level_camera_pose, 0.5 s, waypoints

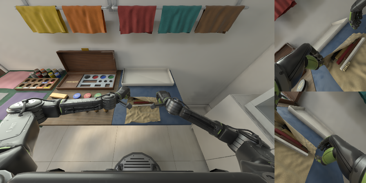R 157 552 400, -3 95 30, -7 -30 95, 25, tips 15 26 124, 21 67 125, 4 66 125, -13 67 122, -27 69 109. L -66 530 419, 14 93 35, -36 37 -86, 0, tips 15 -38 125, 21 -49 125, 4 -46 125, -13 -47 122, -28 -48 109. Base. Head 0 49. Camera 1404, 0 75 66, 100 0 0
R539638350497595530493470595025t500500500i500500500m500500500r500500500l500500500 L483632355514593535464537414000t500500500i500500500m500500500r500500500l500500500 B500500500 E500500

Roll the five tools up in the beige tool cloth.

R539641349485584552477445581026t499500500i499500500m500501500r500501500 L484632354t502479492i498513495m501504498r500499500l500499500
